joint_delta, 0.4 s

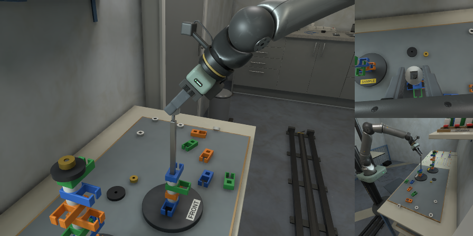R joints -8 26 27 87 -48 43 59, 664 243 327, 64 -2 -77, -3 -100 0, 28. Torso joints 573. Base. Camera 496 734 566, 27 -84 -46, -95 -32 2

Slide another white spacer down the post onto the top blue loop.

R489508483522478475531472 B500500500
